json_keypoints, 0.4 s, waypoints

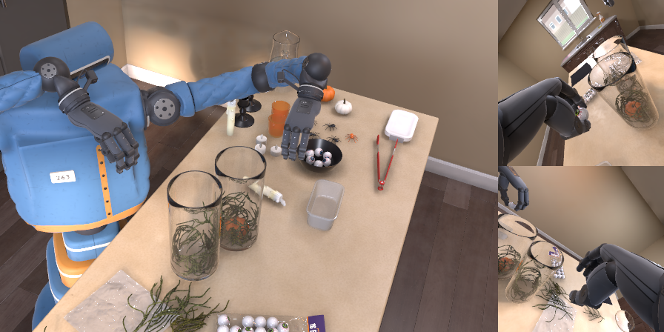R 442 80 354, 25 17 -95, 77 56 30, 40, tips 17 19 123, 26 76 125, 6 75 125, -15 76 121. L 431 501 271, 18 -9 -98, -76 62 -20, 20, tips 17 -28 123, 25 -65 125, 6 -64 125, -14 -59 121. Camera 1324 -18 1087, -69 32 -65, 36 93 7
{"right": {"points": [412.2, 59.8, 468.6, 418.5, 62.8, 345.0, 465.3, 96.6, 363.0], "thumb": [16.8, 18.5, 123.4], "index": [26.1, 75.6, 124.7], "middle": [5.6, 75.5, 124.6], "ring": [-15.2, 76.1, 121.2]}, "left": {"points": [409.6, 512.6, 388.9, 416.0, 513.7, 267.4, 446.6, 488.8, 275.4], "thumb": [17.1, -27.7, 123.1], "index": [25.1, -65.1, 124.9], "middle": [5.6, -63.8, 124.6], "ring": [-13.7, -59.2, 121.1]}}

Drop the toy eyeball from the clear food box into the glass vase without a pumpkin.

{"right": {"points": [415.2, 66.8, 456.5, 428.9, 80.7, 334.3, 466.8, 121.5, 358.2], "thumb": [16.1, 17.8, 123.6], "index": [26.3, 75.6, 124.8], "middle": [5.6, 75.4, 124.7], "ring": [-15.3, 76.1, 121.2]}, "left": {"points": [423.1, 431.5, 429.9, 434.2, 417.8, 310.5, 455.2, 405.3, 316.6], "thumb": [18.9, -40.6, 119.9], "index": [24.1, -56.2, 122.2], "middle": [5.6, -60.1, 123.2], "ring": [-13.2, -59.2, 121.2]}}
